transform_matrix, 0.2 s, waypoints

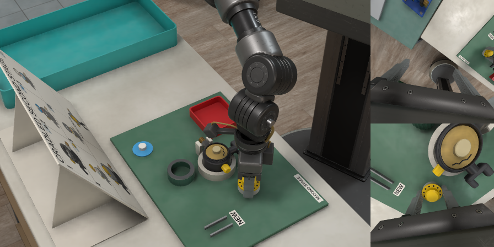R 584 34 28, 0 0 -100, -87 -49 0, 46. L 532 343 239, 0 0 -100, 0 -100 0, 110. Camera 1307 438 1024, -56 -44 -70, -59 80 -3
right matrix: 0.489 -0.872 -0.002 0.584 -0.872 -0.489 0.004 0.034 -0.004 -0.001 -1.000 0.028; gripper: 0.046
left matrix: 1.000 0.000 -0.001 0.532 0.000 -1.000 0.000 0.343 -0.001 0.000 -1.000 0.239; gripper: 0.110

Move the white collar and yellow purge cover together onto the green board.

right matrix: 0.486 -0.874 0.001 0.584 -0.874 -0.486 0.003 0.034 -0.003 -0.002 -1.000 0.026; gripper: 0.056
left matrix: 1.000 0.000 -0.001 0.531 0.000 -1.000 0.000 0.344 -0.001 0.000 -1.000 0.239
